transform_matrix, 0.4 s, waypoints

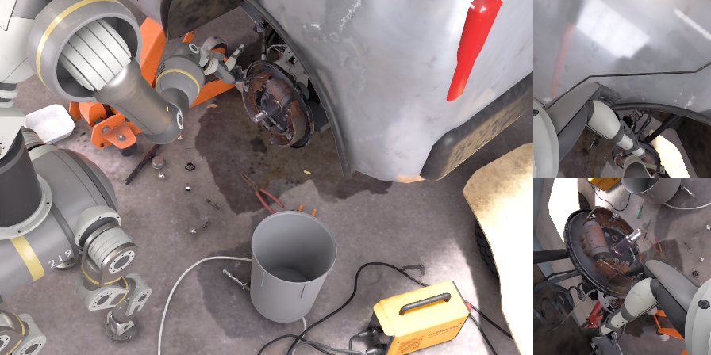R 753 -3 597, 99 7 -7, -4 -41 -91, 62, tips 13 -11 103, 14 90 103, 5 37 62, -8 34 56, -18 33 50. L 561 182 850, 54 -80 -26, -82 -57 3, 81, tips 13 10 103, 18 -89 104, 3 -89 105, -11 -90 102, -24 -88 86. Camera -178 -1057 1915, 43 43 -79, 75 -66 4
right matrix: 0.093 -0.038 0.995 0.753 -0.908 -0.413 0.069 -0.003 0.408 -0.910 -0.073 0.597; gripper: 0.062; thumb: 0.013 -0.011 0.103; index: 0.014 0.090 0.103; middle: 0.005 0.037 0.062; ring: -0.008 0.034 0.056; little: -0.018 0.033 0.050
left matrix: 0.171 -0.822 0.544 0.561 -0.202 -0.569 -0.797 0.182 0.964 0.027 -0.263 0.850; gripper: 0.081; thumb: 0.013 0.010 0.103; index: 0.018 -0.089 0.104; middle: 0.003 -0.089 0.105; ring: -0.011 -0.090 0.102; little: -0.024 -0.088 0.086

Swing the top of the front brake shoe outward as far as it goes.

right matrix: 0.093 -0.037 0.995 0.753 -0.909 -0.412 0.070 0.029 0.407 -0.911 -0.072 0.595; gripper: 0.061; thumb: 0.013 -0.010 0.103; index: 0.013 0.088 0.104; middle: 0.005 0.036 0.063; ring: -0.009 0.034 0.056; little: -0.017 0.033 0.050
left matrix: 0.165 -0.822 0.545 0.561 -0.201 -0.569 -0.798 0.183 0.966 0.023 -0.259 0.851
